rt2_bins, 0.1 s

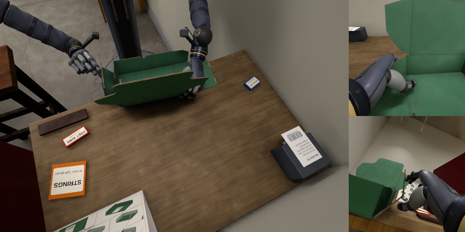R 391 -179 80, 89 34 -29, 33 -8 94, 71, tips 15 4 125, 24 90 125, 6 90 125, -10 40 66, -21 39 60. L 523 81 14, 16 -69 -70, -98 -4 -18, 35, tips 24 -23 123, 24 -71 125, 6 -74 125, -10 -42 59, -22 -41 54. Base. Camera 844 -111 631, -35 19 -92, 39 92 5

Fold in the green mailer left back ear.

0 128 128 128 128 128 128 65 128 128 128 128 128 128 128 128 128 128 128 128 128 128 128 127 128 129 126 118 126 152 129 130 128 128 127 128 129 127 129 128 128 130 128 128 130 128 128 128
